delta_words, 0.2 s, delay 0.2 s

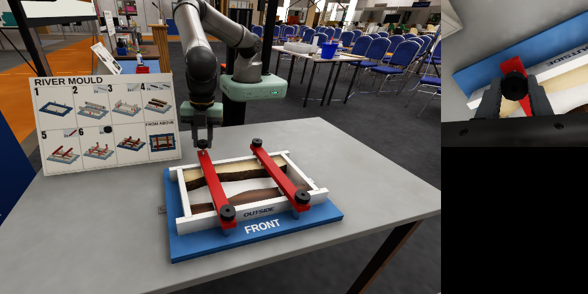R -44 322 531, 0 100 0, 100 0 -7, 31. Base. Camera 437, 1 53 85, 100 -3 0

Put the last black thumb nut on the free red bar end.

R down 4 away 1 close 31
